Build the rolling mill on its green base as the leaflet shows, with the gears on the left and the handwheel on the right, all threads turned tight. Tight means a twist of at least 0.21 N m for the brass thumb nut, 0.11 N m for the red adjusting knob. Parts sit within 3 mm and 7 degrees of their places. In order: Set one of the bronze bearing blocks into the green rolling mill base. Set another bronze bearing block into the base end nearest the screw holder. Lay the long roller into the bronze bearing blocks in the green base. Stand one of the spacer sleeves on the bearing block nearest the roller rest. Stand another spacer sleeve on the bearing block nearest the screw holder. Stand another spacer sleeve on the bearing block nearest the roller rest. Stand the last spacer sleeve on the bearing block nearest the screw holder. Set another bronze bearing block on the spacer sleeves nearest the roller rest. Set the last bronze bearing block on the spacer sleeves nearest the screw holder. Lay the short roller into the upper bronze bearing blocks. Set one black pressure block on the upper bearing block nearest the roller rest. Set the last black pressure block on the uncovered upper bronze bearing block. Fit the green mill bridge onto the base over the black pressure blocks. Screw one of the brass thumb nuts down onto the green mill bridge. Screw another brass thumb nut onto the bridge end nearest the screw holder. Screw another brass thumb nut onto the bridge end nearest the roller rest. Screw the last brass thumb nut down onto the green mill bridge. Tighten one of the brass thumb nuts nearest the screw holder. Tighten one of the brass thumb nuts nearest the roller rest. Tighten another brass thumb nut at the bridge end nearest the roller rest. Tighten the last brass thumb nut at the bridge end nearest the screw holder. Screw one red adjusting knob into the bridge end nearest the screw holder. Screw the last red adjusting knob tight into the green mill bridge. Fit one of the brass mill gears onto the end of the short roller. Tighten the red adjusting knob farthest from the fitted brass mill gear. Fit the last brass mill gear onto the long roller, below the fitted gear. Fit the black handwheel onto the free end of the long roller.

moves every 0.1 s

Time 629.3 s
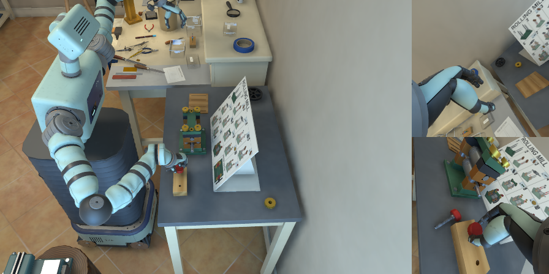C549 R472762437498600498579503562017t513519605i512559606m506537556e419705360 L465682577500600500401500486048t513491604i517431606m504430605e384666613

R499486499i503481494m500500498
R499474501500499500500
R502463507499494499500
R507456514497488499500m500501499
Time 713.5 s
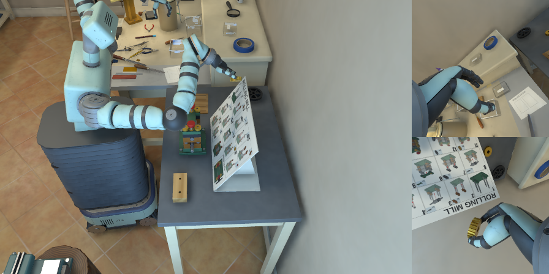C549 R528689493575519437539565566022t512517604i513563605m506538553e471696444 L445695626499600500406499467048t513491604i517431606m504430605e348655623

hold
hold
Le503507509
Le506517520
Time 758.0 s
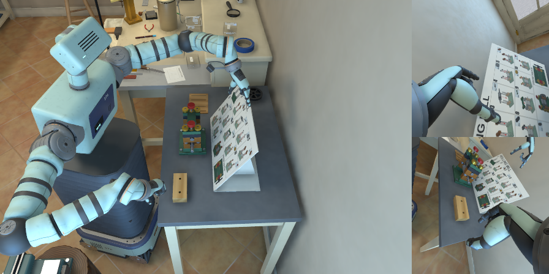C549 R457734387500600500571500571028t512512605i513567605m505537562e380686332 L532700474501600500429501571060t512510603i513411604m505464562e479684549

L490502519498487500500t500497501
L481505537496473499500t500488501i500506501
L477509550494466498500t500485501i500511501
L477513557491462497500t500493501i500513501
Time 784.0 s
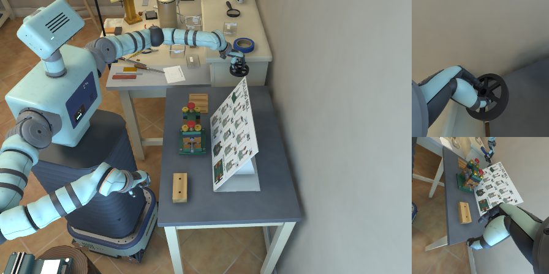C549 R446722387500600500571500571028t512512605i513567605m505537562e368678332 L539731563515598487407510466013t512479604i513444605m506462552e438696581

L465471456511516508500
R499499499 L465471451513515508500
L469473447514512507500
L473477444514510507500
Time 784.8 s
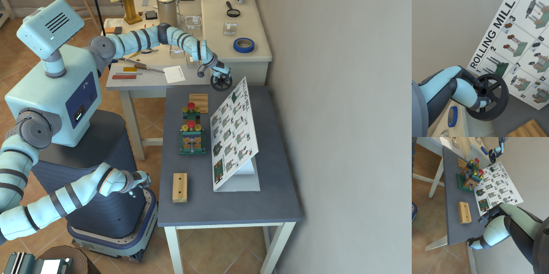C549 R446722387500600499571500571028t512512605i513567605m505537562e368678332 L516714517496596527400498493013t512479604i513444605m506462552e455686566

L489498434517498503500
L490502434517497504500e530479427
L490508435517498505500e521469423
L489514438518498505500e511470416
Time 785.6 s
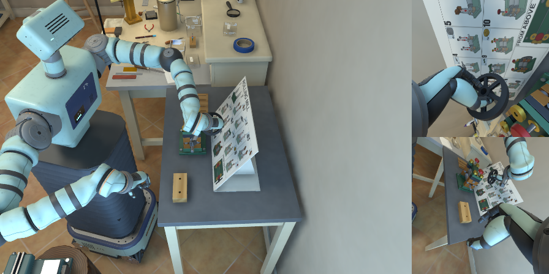C549 R446722387500600500571500571028t512512605i513567605m505537562e368678332 L506726466482568571402488487013t514479604i513444605m506462552e465674496

L471546465518511509500
L468550472518513509500
L469548480516513508500
L471545488514512506500
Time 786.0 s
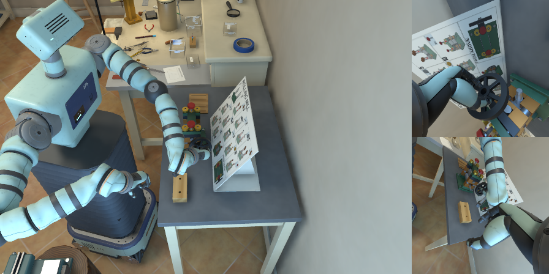C549 R446722387500600500571500571028t512512605i513567605m505537562e368678332 L494746451488542590403477498013t514479604i513444605m506462552e450695475

L476537496511510505500
L482528503508508503500t501476492
L489518506505505502500
L494509506e499510505
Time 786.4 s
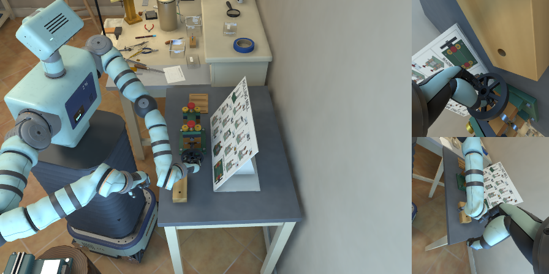C549 R446722387500600500571500571028t512512605i513567605m505537562e368678332 L485761450499526596404471507013t514479604i513444605m506462552e441706470

L497502506e504507507
L499499505500501500500
hold
hold
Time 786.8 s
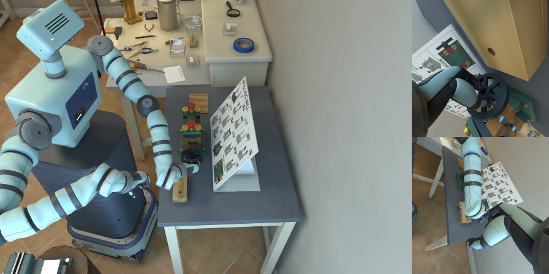C549 R446722387500600500571500571028t512512605i513567605m505537562e368678332 L485762451500526597405471508013t514479604i513444605m506462552e442708473

hold
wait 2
Lt500475491
L498497504
hold
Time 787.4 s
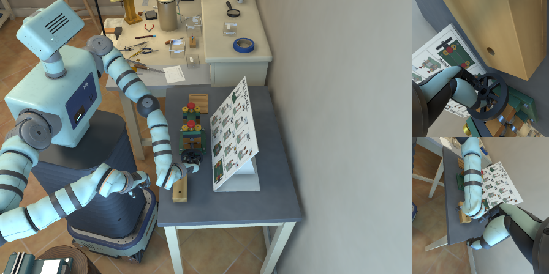C549 R446722387500600500571500571028t512512605i513567605m505537562e368678332 L485762451500526597405471508013t513479604i513444605m506462552e443708473

hold
hold
L500499502503499500500
L500499503506498500500
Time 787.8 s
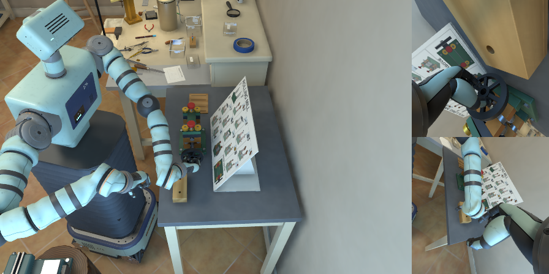C549 R446722387500600500571500571028t512512605i513567605m505537562e368678332 L485762452499524597405470506013t513479604i513444605m506462552e441708472

L499498504
L498497505501500500500
L499498507
L499498506
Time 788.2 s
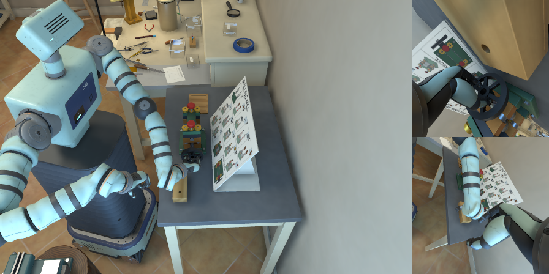C549 R446722387500600500571500571028t512512605i513567605m505537562e368678332 L485762453498520598405470504013t513479604i513444605m506462552e440709472

L498497506
L498497505
hold
hold
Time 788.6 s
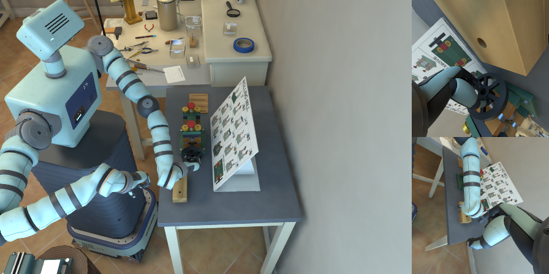C549 R446722387500600500571500571028t512512605i513567605m505537562e368678332 L485762454498520598405470504013t513479604i513444605m506462552e442709474

L498498512
L498498521
L499497519
R499498502 L498497514
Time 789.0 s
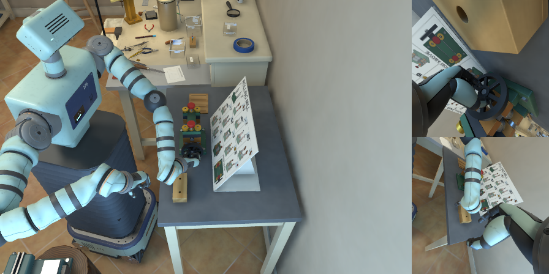C549 R446722387500600500571500571028t512512605i513567605m505537562e368678332 L485762460498521598405470505013t513479604i513444605m506462552e449708481

L498497508
L498497504e502495500
L499497504e501496499
hold
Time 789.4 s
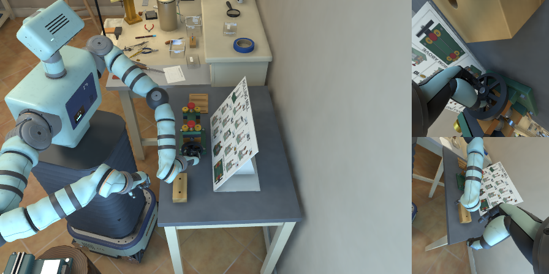C549 R446722387500600500571500571028t512512605i513567605m505537562e368678332 L485762461498520598405470505013t513478604i513444605m506462552e451705482

hold
hold
L498498502
hold
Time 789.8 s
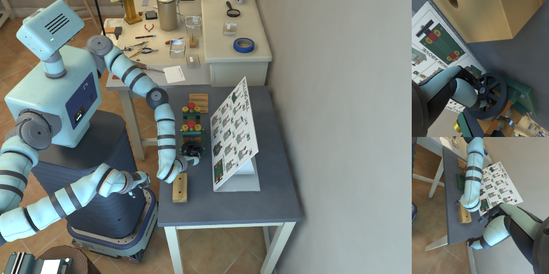C549 R446722387500600500571500571028t512512605i513567605m505537562e368678332 L485762462498520598405470504013t513478604i513444605m506462552e451705481

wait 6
Lt501477492
Lt500489497i501511497
L499497503t500501500i500500501
Li500499500
Lt499502500i500499500
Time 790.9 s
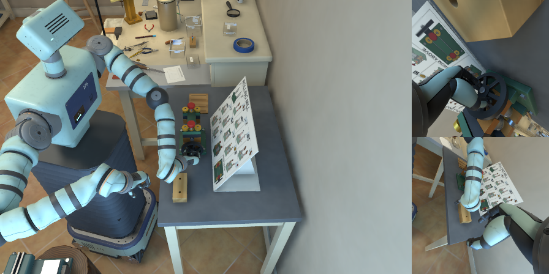C549 R446722387500600500571500571028t512512605i513567605m505537562e368678332 L485762462498520598405470504015t514480604i513442606m506462552e451705481

L499498503t499502500i500499499
Lt499503500i500498500
Lt499508500i500492500m500501504
Lt499508500i500491500m500502506
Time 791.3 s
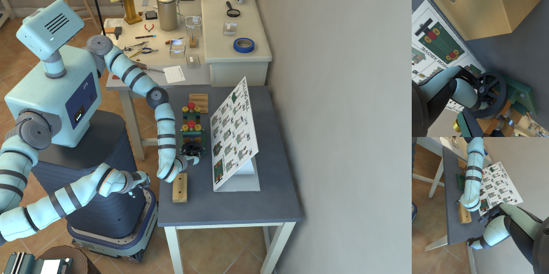C549 R446722387500600500571500571028t512512605i513567605m505537562e368678332 L485762462498520598405470504021t513484604i513438606m506463553e451705482

Li500492499m500501507
Li500499500m500500505
L499498499i500502500m500499504
L499496485498500500500
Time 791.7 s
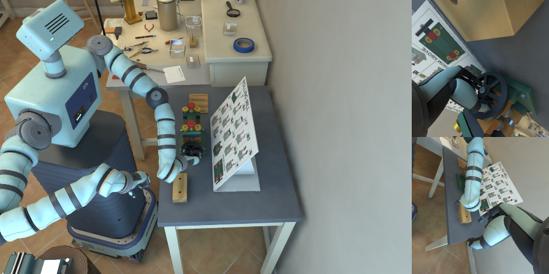C549 R446722387500600500571500571028t512512605i513567605m505537562e368678332 L485762462498520598405470504028t513488604i513433605m506464561e451706481

L500491473495501501500
L500479478486504502500t500499500e510478500
L499468489477506503500t500498500e536454525
L499456500470508506500
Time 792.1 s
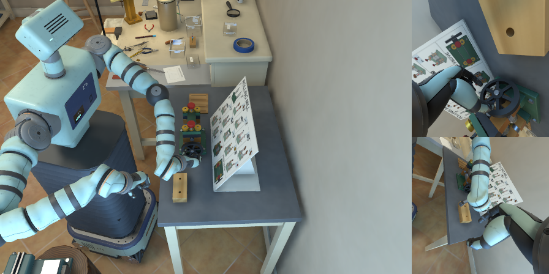C549 R445722386500600500571500571028t512512605i513567605m505537562e368678332 L485755452502540592406469515027t513489604i513434605m506463562e455696482

L497446505464511510500
L493439512462514512500
L489438521464518512500e518487591
L485443532470521511500e505501592
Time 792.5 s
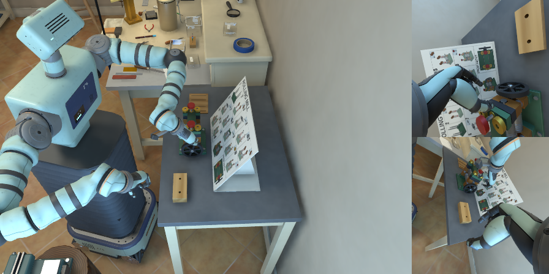C549 R446722387500600500571500571028t512512605i513567605m505537562e368678332 L483732455509583555419473552026t513488604i513434605m506463562e469682517

L483452543477523508500
L484462552482523506500
L486468557484522506500e467512585
L489474558486521508500e457512578
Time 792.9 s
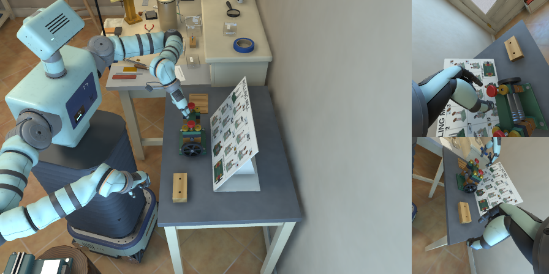C549 R446722387500600500571500571028t512512605i513567605m505537562e368678332 L477715475513597523445488583026t513488604i513434605m506463562e460686557

L493478557488518509500e452503568
L496480549490515509500e456496552
L498484539492512508500e466495534
L499489528494508506500
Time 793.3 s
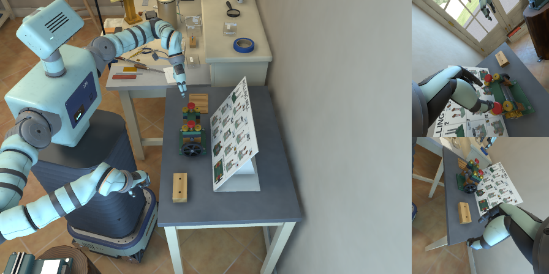C549 R445722387500600500571500571028t512512605i513567605m505537562e368678332 L474707496504600504468498595026t513488604i513434605m506463562e441685580

L499493519497505505500
L499495511499503503500
hold
L498499501500500500500
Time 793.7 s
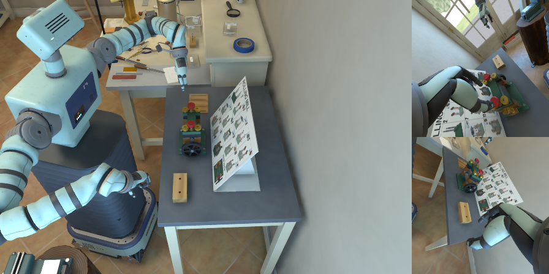C549 R446722387500600500571500571028t512512605i513567605m505537562e368678332 L474705501500600501473499596026t513488604i513434605m506463562e437684584

hold
hold
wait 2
L500499499
hold
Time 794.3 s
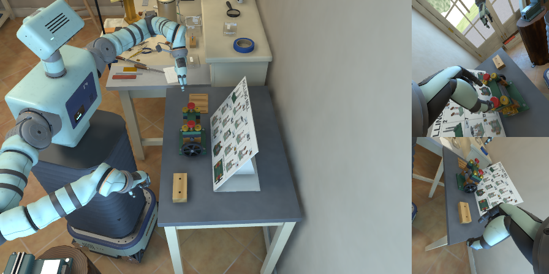C549 R446722387500600500571500571028t512512605i513567605m505537562e368678332 L474705501500600501473499596026t513488604i513434605m506463562e437684584

hold
hold
hold
hold
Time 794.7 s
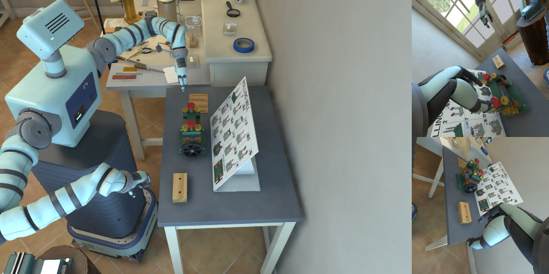C549 R446722387500600500571500571028t512512605i513567605m505537562e368678332 L475705501500600501473499596026t513488604i513434605m506463562e437685584

hold
hold
hold
hold
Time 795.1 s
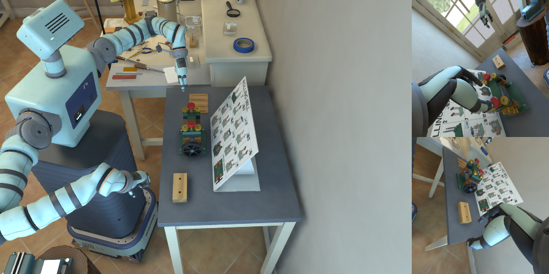C549 R446722387500600500571500571028t512512605i513567605m505537562e368678332 L475705501500600501473499596026t513488604i513434605m506463562e437685584

done
